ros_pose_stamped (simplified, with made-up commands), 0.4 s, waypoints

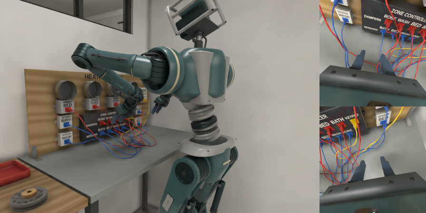R 483 -180 977, 56 11 -82, 19 -98 0, 44. L 425 167 967, 69 12 -72, 17 -98 0, 44. Base. Camera -494 762 1188, 70 -70 -13, -71 -71 2
right_pose: {position: {x: 0.4830, y: -0.1795, z: 0.9772}, orientation: {x: -0.950, y: -0.093, z: -0.295, w: 0.030}}
right_gripper: {position: 0.0438}
left_pose: {position: {x: 0.4251, y: 0.1669, z: 0.9674}, orientation: {x: -0.923, y: -0.081, z: -0.376, w: 0.032}}
left_gripper: {position: 0.0438}
base: {forward: 0.0000, left: 0.0000, turn_left: 0.000}

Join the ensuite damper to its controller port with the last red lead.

right_pose: {position: {x: 0.4831, y: -0.1794, z: 0.9776}, orientation: {x: -0.950, y: -0.093, z: -0.296, w: 0.030}}
left_pose: {position: {x: 0.4136, y: 0.2020, z: 0.9616}, orientation: {x: -0.923, y: -0.082, z: -0.375, w: 0.034}}
base: {forward: 0.0001, left: 0.0000, turn_left: 0.000}
